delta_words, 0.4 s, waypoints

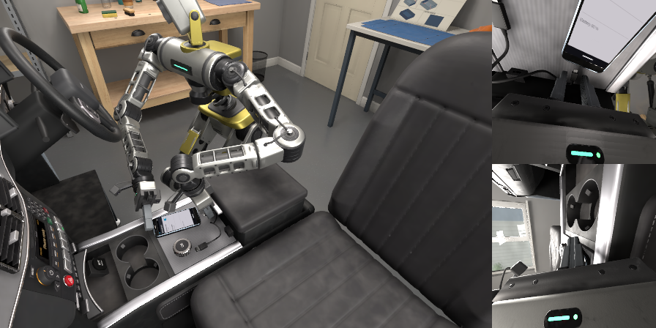R -277 670 501, 29 33 -90, -42 89 19, 0. L -111 674 564, 22 97 14, -54 0 84, 26. Base. Camera 751, 1 65 76, 100 -2 0

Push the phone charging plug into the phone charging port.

L left 1 tipaway 0 close 26 B500500500
